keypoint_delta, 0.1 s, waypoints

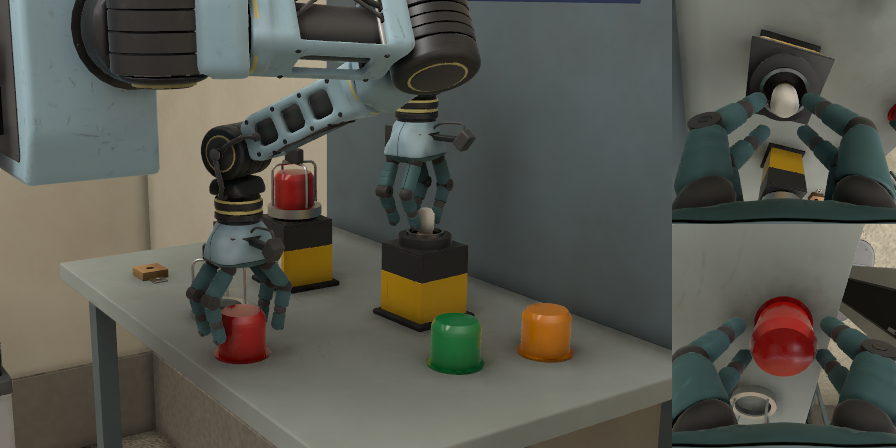R -120 411 1189, 0 100 0, -80 0 -60, 68, tips 19 -43 131, 19 42 131, -19 42 131, -19 -42 131. L 110 307 1352, 0 100 0, -64 0 -77, 32, tips 19 24 131, 19 -24 131, -19 -22 131, -19 22 131. Base. Camera 453, 0 23 97, 100 0 0

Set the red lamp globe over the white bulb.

R500499500504501501496501498t500499500i500502500m500502500r500500500 L496499481553501493447501509t500500500i500499500m500499500r500501500 B500500500
